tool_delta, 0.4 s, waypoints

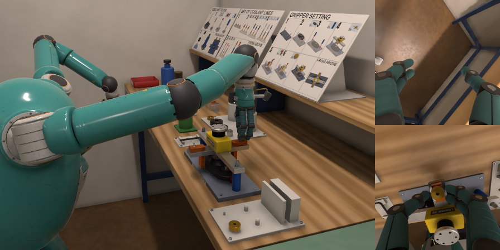R 165 392 973, 0 100 0, 13 0 -99, 31, tips 0 -24 146, 12 23 146, -12 23 147. L -324 561 1502, 8 94 34, 53 -33 78, 94, tips 0 56 146, 12 -54 147, -12 -55 147. Base. Camera 1417, 0 35 94, 100 1 0

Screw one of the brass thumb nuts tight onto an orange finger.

R500500501500500388500t500500500i500499500m500500500 L500500500500500500501t500500500i500500500m500499500 B500500500
